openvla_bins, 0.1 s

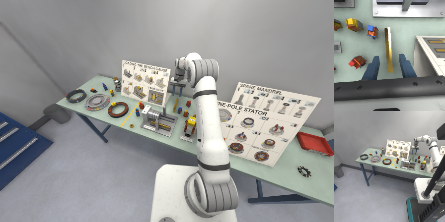R 76 -127 854, -8 84 54, -96 -20 17, 42. Base. Head 4 49. Camera 684, 0 -65 -76

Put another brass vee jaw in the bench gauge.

128 131 131 128 129 129 96 128 128 128 128 128
